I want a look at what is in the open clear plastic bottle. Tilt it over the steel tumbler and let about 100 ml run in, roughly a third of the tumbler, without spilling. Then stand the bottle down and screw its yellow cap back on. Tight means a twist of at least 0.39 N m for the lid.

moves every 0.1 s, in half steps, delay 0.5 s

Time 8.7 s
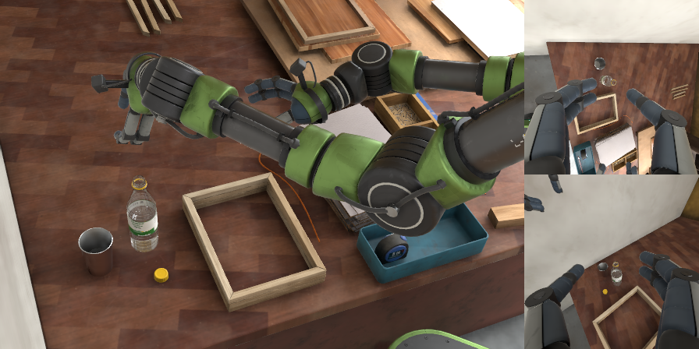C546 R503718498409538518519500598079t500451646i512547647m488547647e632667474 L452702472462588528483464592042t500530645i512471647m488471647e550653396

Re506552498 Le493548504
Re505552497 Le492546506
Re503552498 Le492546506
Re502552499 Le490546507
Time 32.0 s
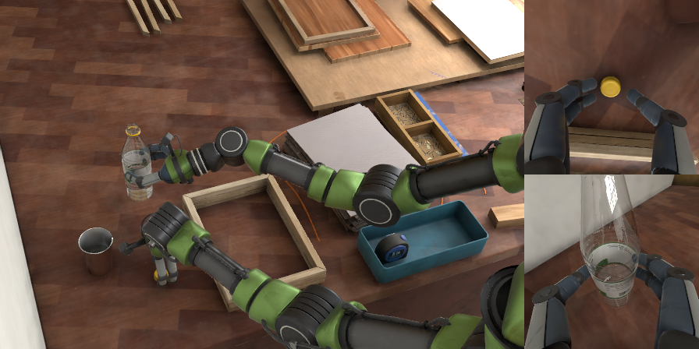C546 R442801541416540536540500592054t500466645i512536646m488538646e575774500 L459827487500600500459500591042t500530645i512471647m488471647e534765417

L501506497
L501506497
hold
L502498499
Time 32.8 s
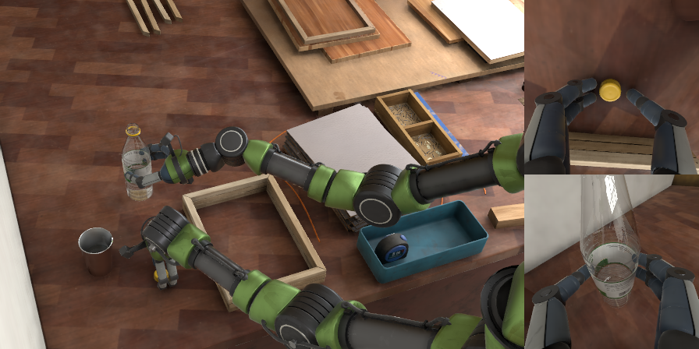C546 R443801541416540536540500592054t500466645i512536646m488538646e575774500 L459830487500600500459500591042t500530645i512471646m488471647e534765417

hold
hold
hold
L501502497t500499500i500501500m500502500
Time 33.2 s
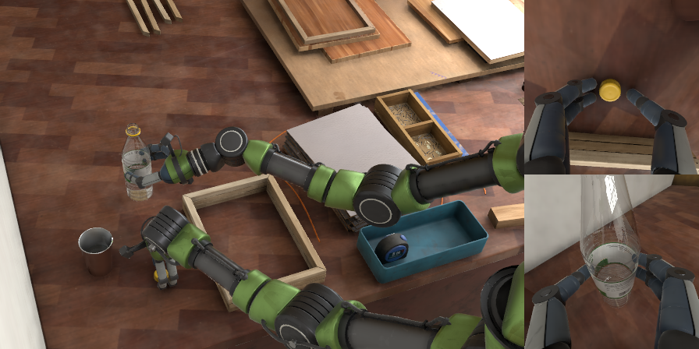C546 R442802541416540536540500592054t500466645i512536646m488538646e575774500 L459830488500600500459500591042t500530645i512471646m488471647e534765418

L503504498t500490500i500510500m500510500
L503506498t500495499i500504499m500504499
L503502498t500484495i500513497m500513497
L502484499t500474489i500522493m500521493
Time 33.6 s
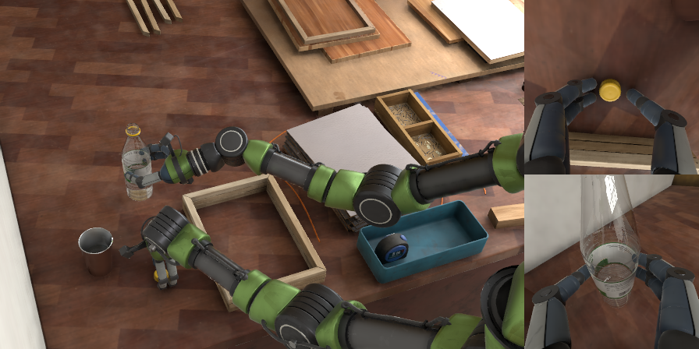C546 R442801541416540536540500592054t500466645i512536646m488538646e575774500 L459829488500600500459500591042t500530645i512471646m488471647e534765417

R502496496 L502456499t500474488i500523492m500522492
R509496482500496500500 L502416499503498501500t500477490i500522493
R518498462500492500500 L503386498i500522492m500519493
R530504437500486500500 L505370497500496500500
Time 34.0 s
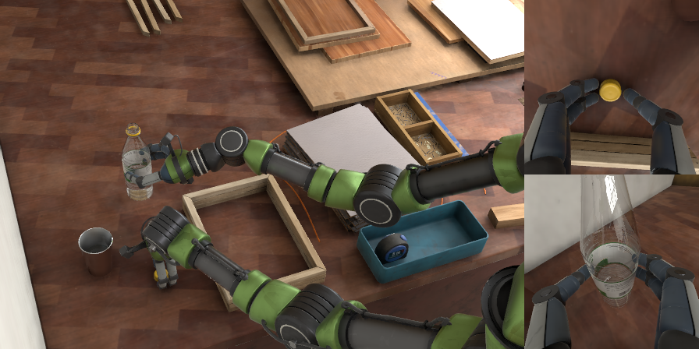C546 R443801541416540536540500592054t500466645i512536646m488538646e575774500 L460830487500600500459500591032t500525645i512475647m488475647e534765417

R540506416500482500500 L507366496499494498500
R545506402500480500500 L511366495499492498500
R546506397500478500500 L514366493500490500500
R546506397501478502500 L519366489500488500500
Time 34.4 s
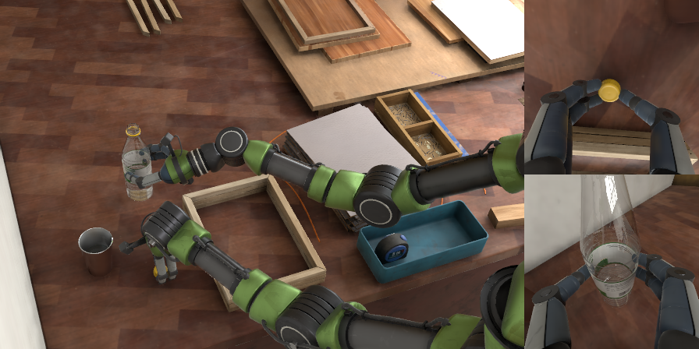C546 R443801540416540536539500592054t500466645i512536646m488538646e575775500 L460824487500600500459500591021t500518643i512478645m488481645e534766417

R546508397501478502500 L524370489498486501500
R546508397500478500500 L522384490498488501500
R546508397500478500500 L518402491499488498500
R545508398500480500500 L514428493499492498500
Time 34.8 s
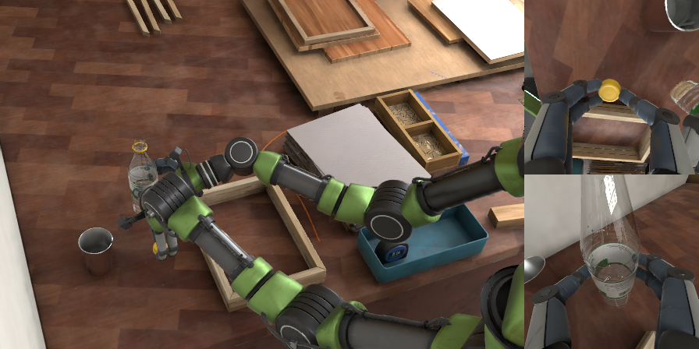C546 R449803528413540528531500595054t500466645i512536646m488538646e582782495 L461802487500600501456499590021t500518643i512478646m488481645e534765418

R544510401500484500500 L510448493499494498500t500483494i500519494m500514496
R539510411500488500500 L508468497t500486495i500516494m500512496
R534510424 L503484498i500516495
R524510443
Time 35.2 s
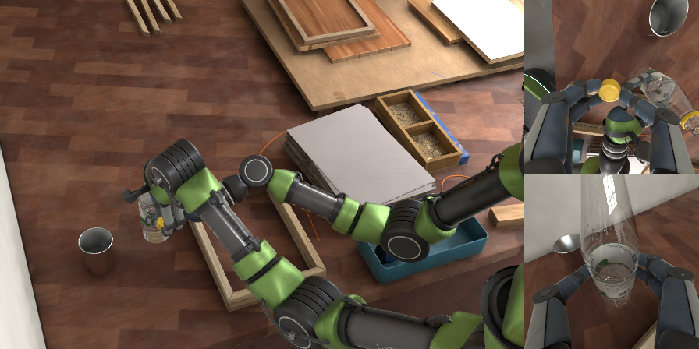C546 R457804507410540515517500599054t500466645i512536646m488538646e593790487 L464778485499600501449499586021t500518643i512478646m488481645e533761421

R518512459
R512512475
R506510487
R503506493
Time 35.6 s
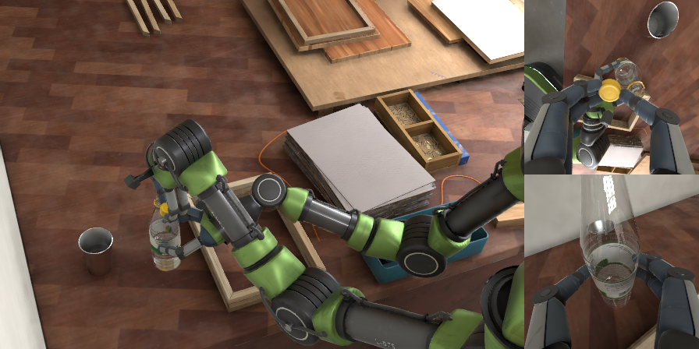C546 R464806493409540508508500600054t500466645i512536646m488538646e599793483 L466770485500600500446500584021t500519643i512479646m488481645e532759422

hold
hold
hold
hold
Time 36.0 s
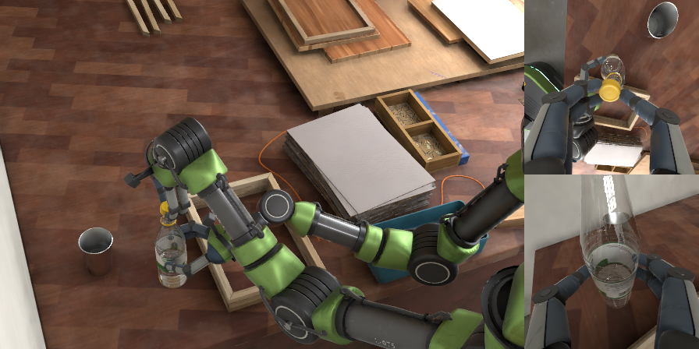C546 R467808485409540507507500600054t500466645i512536646m488538646e603795480 L466769485500600500446500584021t500519643i512479646m488481645e532758422

hold
R500500500
hold
hold
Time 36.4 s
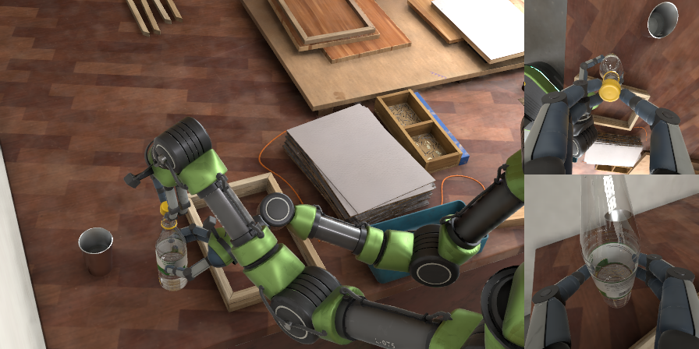C546 R467809484409540506507500600054t500466645i512536646m488538646e604796479 L466769485500600500446500584021t500519643i512479646m488481645e532758422

R502498499
hold
hold
hold
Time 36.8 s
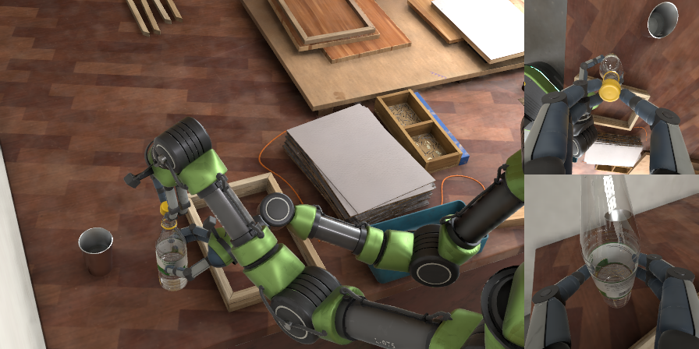C546 R467810484409540506507500600054t500466645i512536646m488538646e604796479 L466769485500600500446500584021t500519643i512479646m488481645e532758422

hold
hold
hold
hold
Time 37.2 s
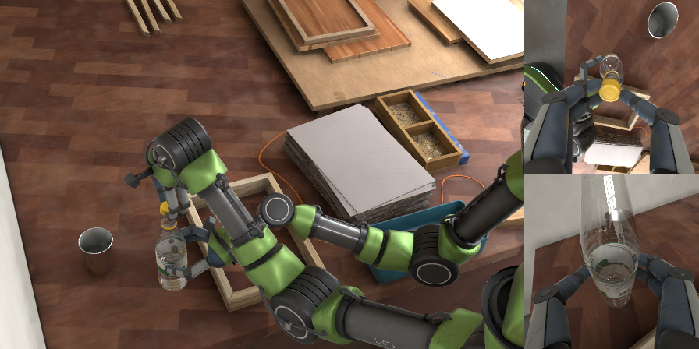C546 R467810484409540506507500600054t500466645i512536646m488538646e603795479 L466769485500600500446500584021t500519643i512479646m488481645e532758422

L502500499
L501504502
L501508502
L502510503
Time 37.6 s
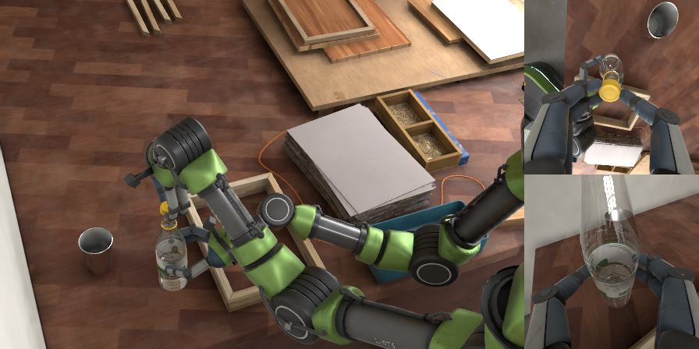C546 R467810484409540506507500600054t500466645i512536646m488538646e604796479 L466769485500600500446500584021t500519643i512479646m488481645e532758422

L501512502
L501512502
L500512500
L502512499
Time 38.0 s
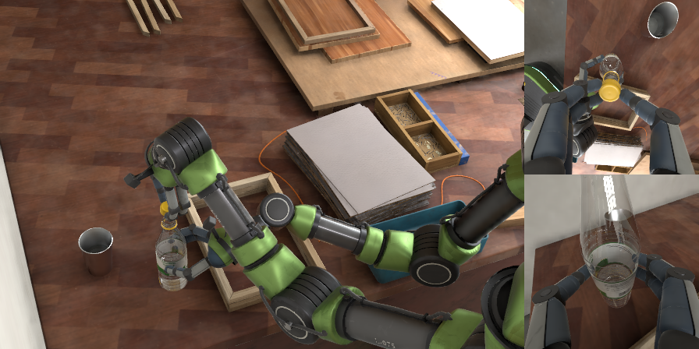C546 R467810484409540506507500600054t500466645i512536646m488538646e604796479 L466770485500600500446500584021t500519643i512479646m488481645e532758422

L502512499
L502512499
L502510499
L502510499
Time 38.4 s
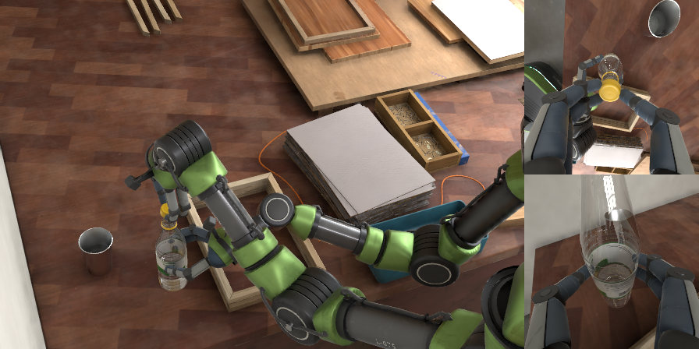C546 R467810484409540506507500600054t500466645i512536646m488538646e604796479 L466772485500600500446500584021t500519643i512479646m488481645e532759422

L502510499
L502510499
L502512499
L502512499
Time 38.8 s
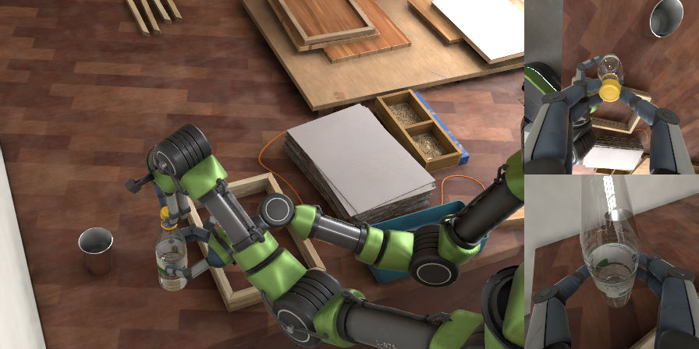C546 R467810484409540506507500600054t500466645i512536646m488538646e604796479 L466774485500600500446500584021t500519643i512479646m488481645e533760421

L502512499
L502512499
L502510499
L502498499t500483494i500518493m500513495
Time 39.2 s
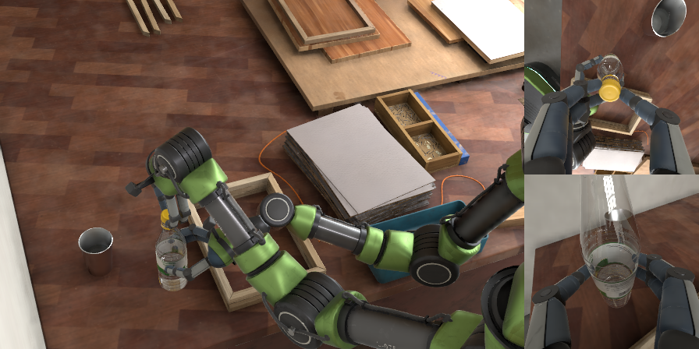C546 R467810484409540506507500600054t500466645i512536646m488538646e604796479 L466776485500600500446500584021t500519643i512479646m488481645e533761421

Lt500481493i500520492m500515495
Lm500514495
Lt500481492i500519493
hold
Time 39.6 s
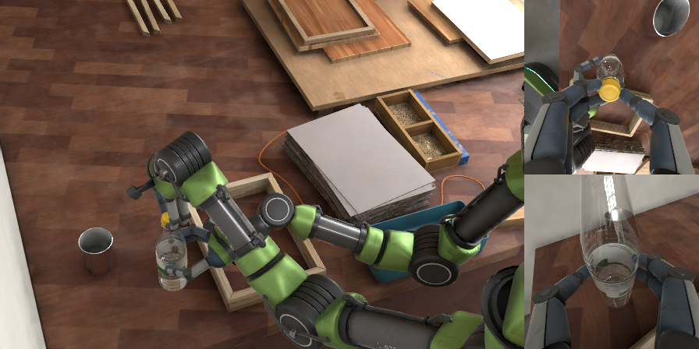C546 R467810484409540506507500600054t500466645i512536646m488538646e604796479 L466778485500600500446500584021t500519643i512479646m488481645e534762420

hold
L500498500501502502500t500482493m500513496
L500498500501512502500t500485495i500516495m500510497
L502498499501542502500
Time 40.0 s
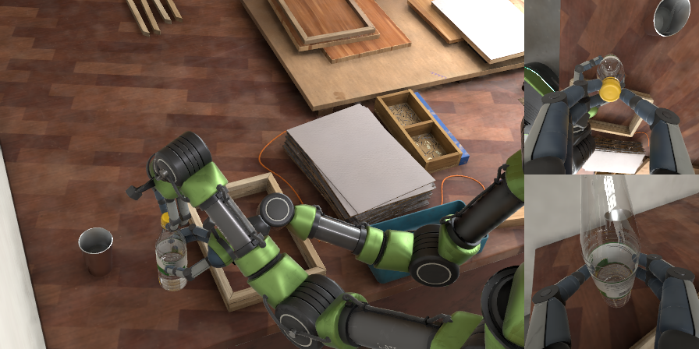C546 R467810484409540506507500600054t500466645i512536646m488538646e603795479 L466778485500600500446500584021t500519644i512479645m488482645e534762421

L503500498500576500500t500485494
L503500498500600500500
L502500499502610499500t500483493i500517494m500512496
L502500499502612499500t500480491i500519492m500514495
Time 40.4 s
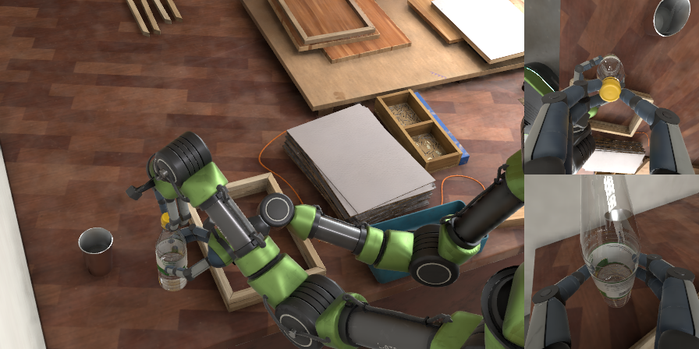C546 R467810484409540506507500600054t500466645i512536646m488538646e603795479 L466778485500600500446500584021t500519644i512479645m488482645e534762420

L501500497502612499500t500478490i500522491m500516494
L502500496502612499500t500477490i500523491m500517494
L503498498502606499500
L503498498502576499500
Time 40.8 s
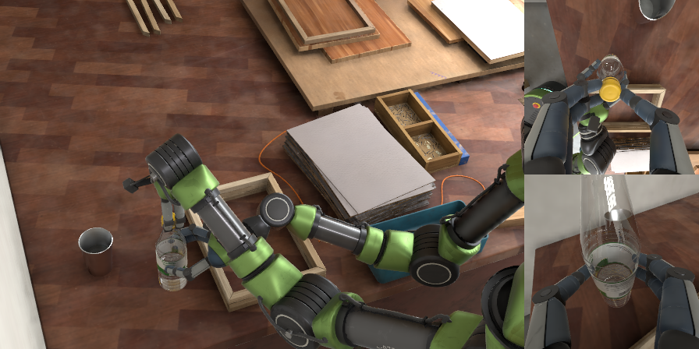C546 R467810484409540506507500600054t500466645i512536646m488538646e604795479 L466778485500600500487500599021t500519644i512479646m488482645e529758419

hold
hold
hold
Lt500480491i500521492m500515495
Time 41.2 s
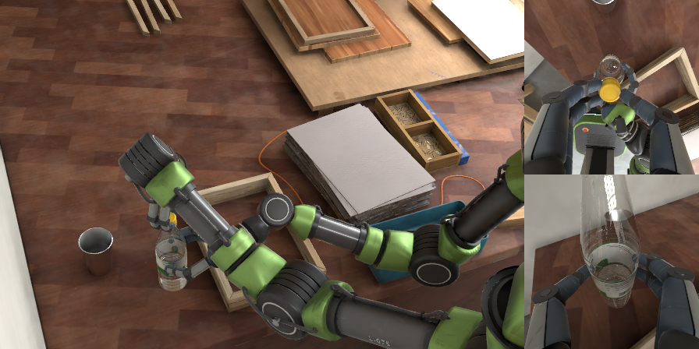C546 R467810484409540506507500600054t500466645i512536646m488538646e603795479 L466779485500600500543500590021t500519644i512479645m488482645e525750420

Lt500485495i500516494m500510497
Lt500492498i500508498m500505499
Lt500499500i500501500m500501500
Lt500501500i500499500m500499500
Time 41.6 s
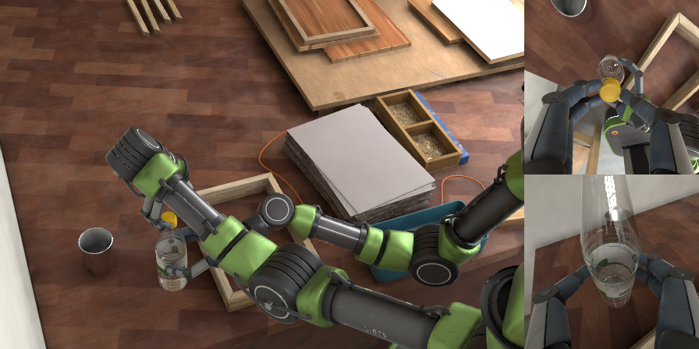C546 R467810484409540506507500600054t500466644i512536646m488538646e603796479 L466779485500600500570500571021t500519644i512479646m488482645e522743422

L502500499500498500500t500502500i500498500m500498500
L500500500500478500500t500503500i500497500m500497500
L500500500500442500500
L500500500500410500500
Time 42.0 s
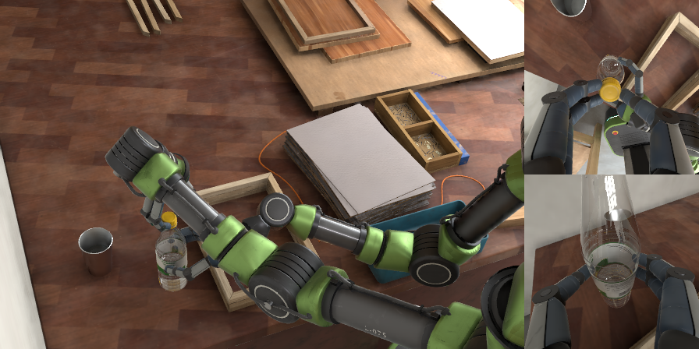C546 R467810484409540506507500600054t500466644i512536646m488538646e604796479 L466779485500600500570500571022t500519644i512479646m488482645e522743422

L500500500500394500500t500500499i500500499
L500498500501388502500t500501500i500501500m500499500
L500498500501388502500t500503500i500499500m500497500
L500498500501388502500t500503501i500499501m500497501
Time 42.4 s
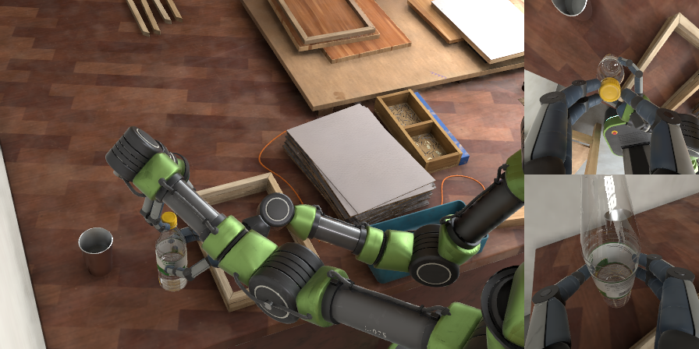C546 R467810484409540506507500600054t500466645i512536646m488538646e603795479 L466779485500600500565500576028t500523644i512476646m488478646e523746422

L500498500501388502500t500503501
L500498500501406502500i500499501m500498501
L501498502501442502500
hold
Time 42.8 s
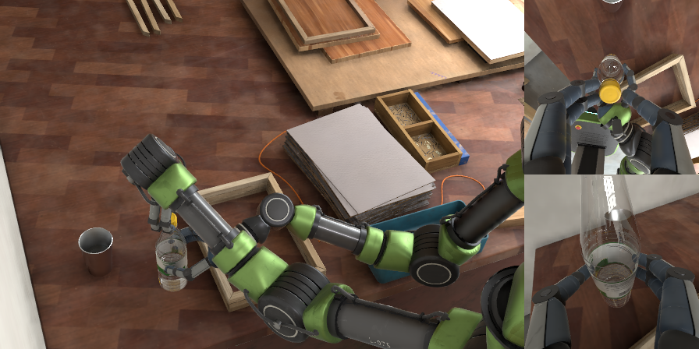C546 R467810484409540506507500600054t500466645i512536646m488538646e604796479 L466779485501600500518500598030t500523644i512475646m488477646e527755419

hold
hold
hold
Lt500496501i500506500m500505500
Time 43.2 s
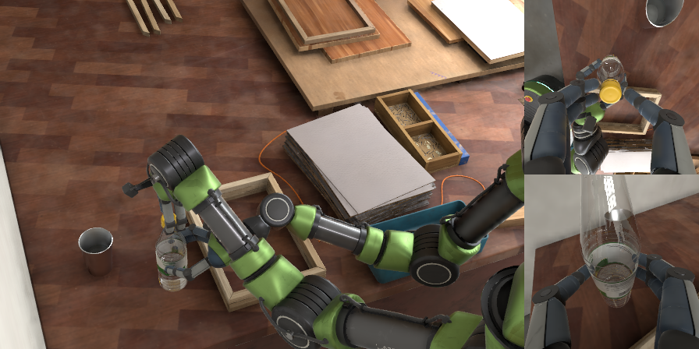C546 R467810484409540506507500600054t500466645i512536646m488538646e604796479 L466779485500600500455500590035t500527645i512474647m488474647e533762420

L502498499500502500500
Lt500495500i500506500m500505500
L502498499500504500500t500494500i500506500m500506500
L502498499500506500500t500494500i500501500m500505500
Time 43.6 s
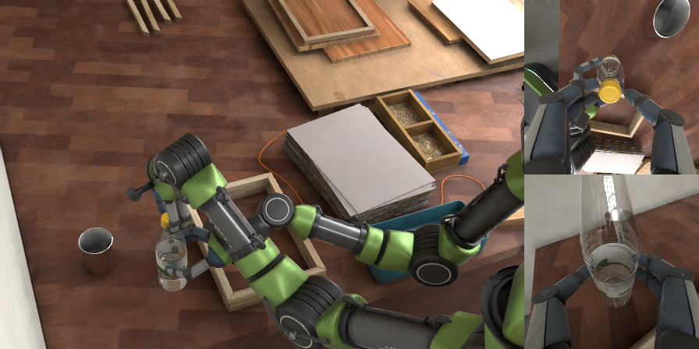C546 R467810484409540506507500600054t500466645i512536646m488538646e604796479 L465779485500600500446500584036t500527645i512474647m488474647e534762420

L502498499500514500500t500499500m500506500
L502498499500542500500t500489495i500511496m500508497
L502500499500576500500t500479490i500520492m500516493
L502500499500600500500t500478490m500516493
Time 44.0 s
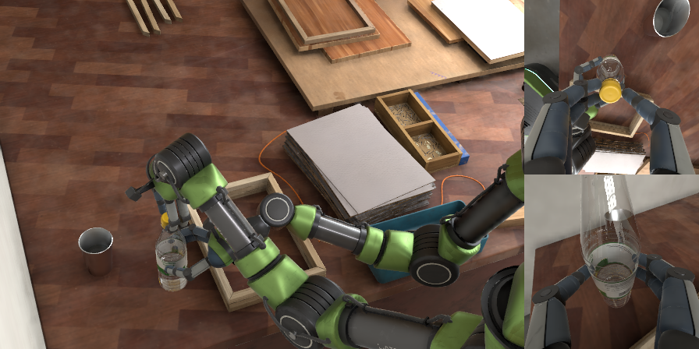C546 R467810484409540506507500600054t500466645i512536646m488538646e604795479 L466779485500600500446500584028t500523646i512478647m488478647e534762420

L502498499502610499500
L502496499502612499500t500477490i500521492m500518493
L502496499502612499500t500475488i500523491m500520492
L502498499502612499500t500472486i500525490m500523490
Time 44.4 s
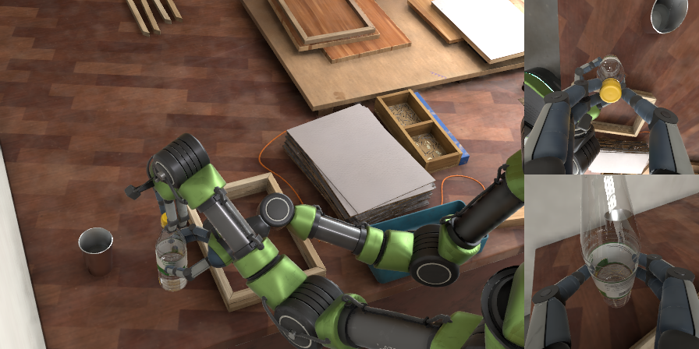C546 R467810484409540506507500600054t500466645i512536646m488538646e603795479 L466779485500600500455500589024t500521646i512479647m488481647e533762420

L503498501502606499500
L503496501503576498500t500475488i500523491m500521491
Lt500474488i500524491m500522491
Lt500473487i500525490m500523490
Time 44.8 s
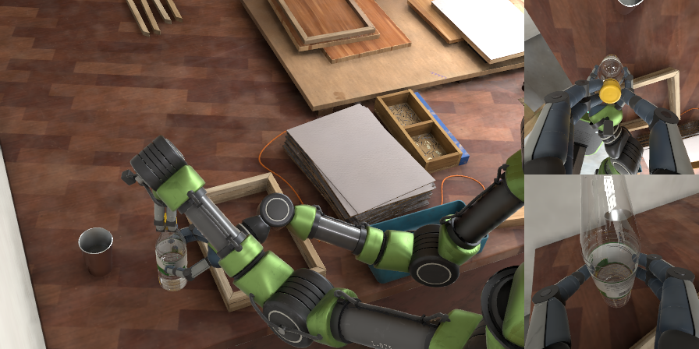C546 R467810484409540507507500600054t500466645i512536646m488538646e604796479 L466779485500600499514501599021t500519645i512480647m488481646e527755419

Lt500478490i500521492m500519492
Lt500481492i500519493m500516494
hold
Lt500490496i500510497m500509497
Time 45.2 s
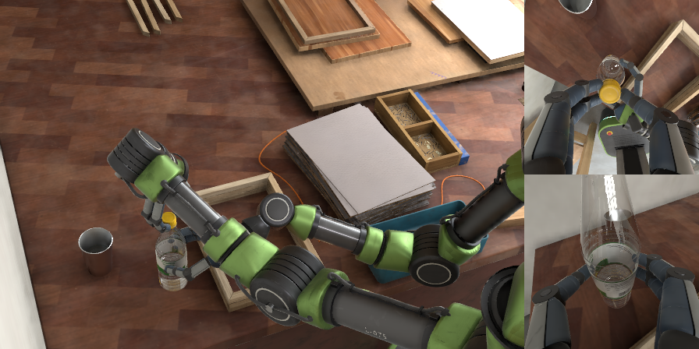C546 R467810484409540507507500600054t500466644i512536646m488538646e604796479 L466779485500600500570500571021t500519644i512480647m488481646e521742422

Lt500499500i500501500m500501500
L502498499500498500500t500501500i500499500m500499500
Lt500502500i500497500m500498500
L502498499500476500500t500503500i500497500m500497500
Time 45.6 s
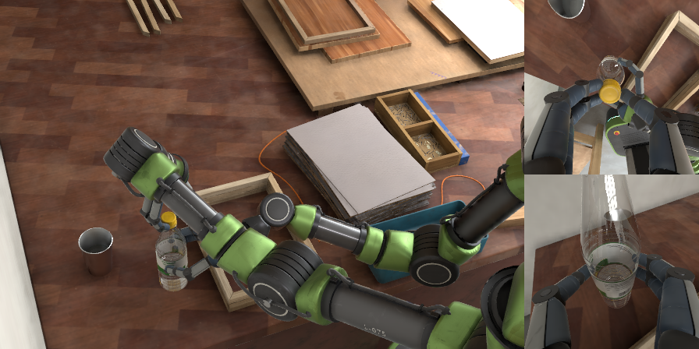C546 R467810484409540506507500600054t500466644i512536646m488538646e604796479 L466779485501600500572499569021t500519645i512480647m488481646e521742422

L502498499500442500500t500505500i500495500m500494500
L502498499500410500500t500505500
L501498497500392500500i500498499
L502498499501386502500
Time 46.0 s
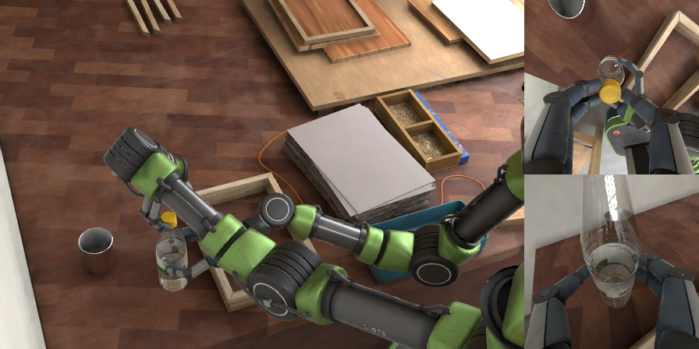C546 R467810484409540506507500600054t500466644i512536646m488538646e604796479 L466779485501600500572499570025t500521645i512478647m488480647e521742423

L500498500501386502500
L501498502501386502500
L500498500501386502500
L502496499501406502500m500501500
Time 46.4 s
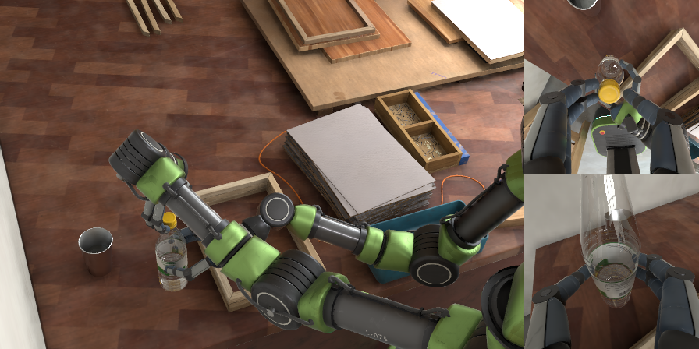C546 R467810484409540506507500600054t500466645i512536646m488538646e604796479 L466779485501600500543500590035t500526645i512473647m488474647e525751420

L503496501501442502500
hold
hold
hold
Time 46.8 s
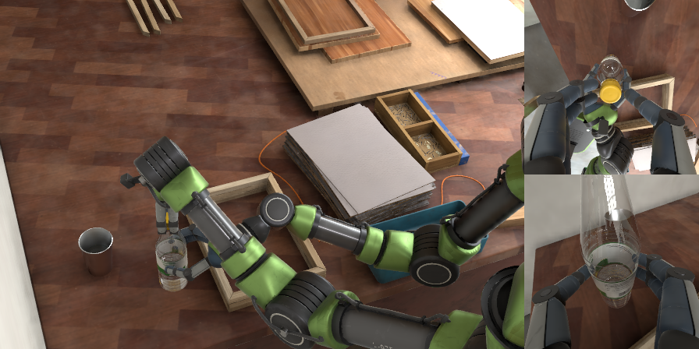C546 R467810484409540506507500600054t500466645i512536646m488538646e604796479 L466779485500600500485500599036t500527645i512473646m488473647e530759419

L502498499500500500500
hold
Lt500497501i500503501m500505500
L499498498t500496501i500504501m500506500
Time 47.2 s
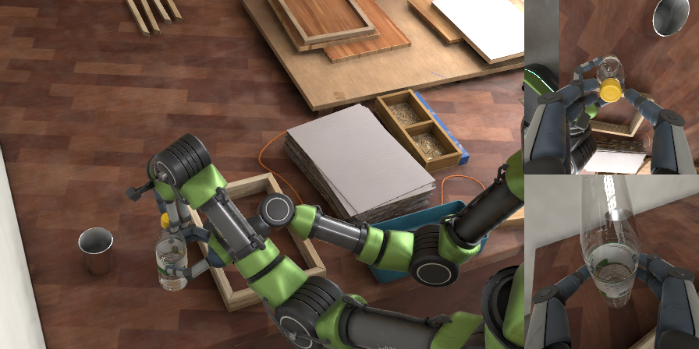C546 R467810484409540506507500600054t500466645i512536646m488538646e604796479 L466779485500600501446499584036t500527645i512473646m488474647e534763420

Lt500496500i500505500
L499498498500502500500t500494500i500506500m500506500
L500498500500504500500t500494500i500506500m500506500
L500498500500506500500t500499500i500506500m500501500
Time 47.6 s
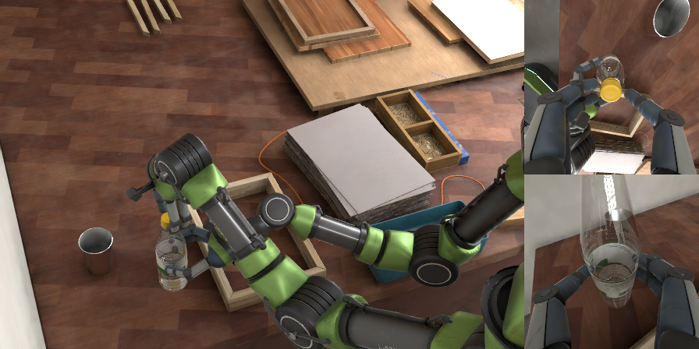C546 R467810484409540506507500600054t500466645i512536646m488538646e604796479 L466779485500600501446499584036t500527645i512473646m488474647e534763420

L500500500500514500500t500494498i500505498m500506498
L502500499500542500500t500483492i500513494m500514494
L502500499500576500500t500473487i500521491m500522491
L502498499500600500500t500472485i500523490m500523490
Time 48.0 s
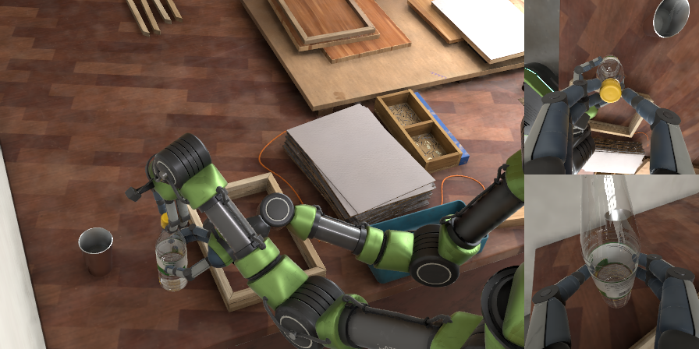C546 R467810484409540506507500600054t500466645i512536646m488538646e604796479 L465779485500600501446499584026t500522646i512478647m488479647e534762420

L502498499500610500500t500473486
L503498501502612499500
L503496501502612499500t500474487
L503496501503612498500m500524490
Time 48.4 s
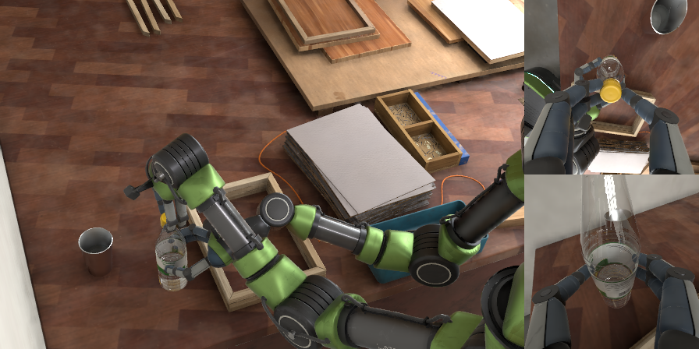C546 R467810484409540506507500600054t500466645i512536646m488538646e603795479 L465779485500600500454500589023t500521645i512480647m488481647e533762420

L504496499503606498500
L503496498503576498500
hold
hold
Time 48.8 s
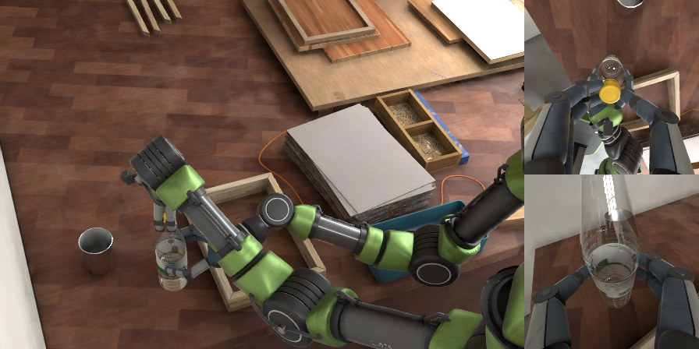C546 R467810484409540507507500600054t500466645i512536646m488538646e603795479 L466779485500600499521501598021t500519644i512480646m488481646e526752420

hold
hold
hold
hold
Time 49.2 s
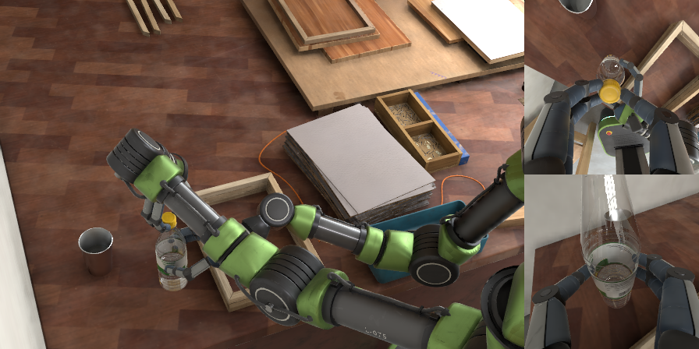C546 R467810484409540507507500600054t500466644i512536646m488538646e604796479 L466779485501600500567500574021t500519644i512480646m488481646e522743422

hold
L501496502
hold
hold
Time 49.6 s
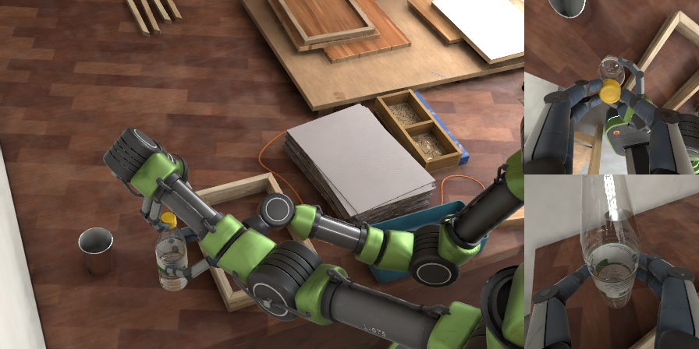C546 R467810484409540506507500600054t500466644i512536646m488538646e604796479 L466779485501600500571499570021t500519644i512480646m488481646e521742422

hold
Lt500480492i500518494m500518493
Lt500493498i500506498m500506498
L502496499501498502500t500501500i500499500m500499500
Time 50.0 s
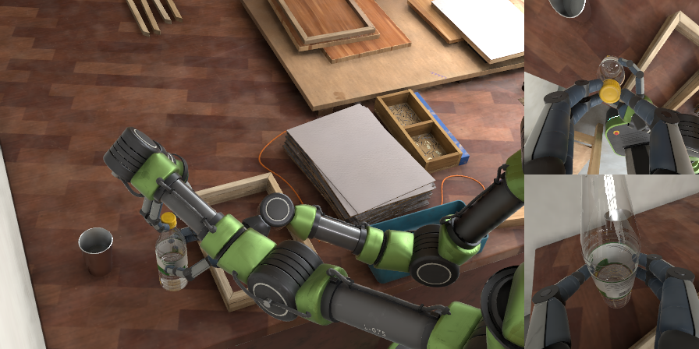C546 R467810484409540506507500600054t500466644i512536646m488538646e604796479 L466779485501600500571499570021t500519644i512480646m488481646e521742422

L502496499501490502500t500502500i500498500m500498500
L502498499500460500500t500503500i500497500m500498500
L502498499500426500500t500504500i500497500m500497500
L502500499500400500500t500505500i500496499m500495499
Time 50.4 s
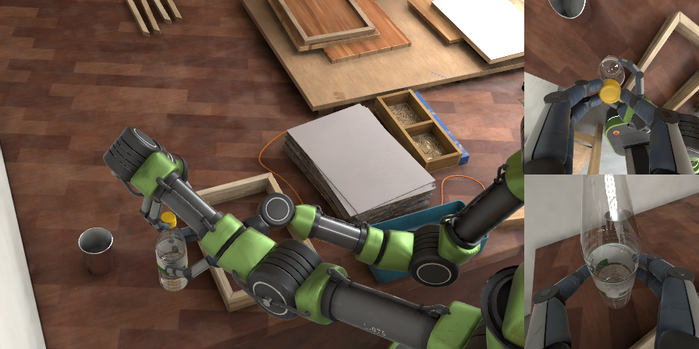C546 R467810484409540506507500600054t500466644i512536646m488538646e604796479 L466779485501600500571499570021t500519644i512480646m488481647e521741423

L502498499500388500500i500497500m500495500
L502498499500386500500t500503501m500497500
L502498499501386502500m500499500
L502500499501386502500
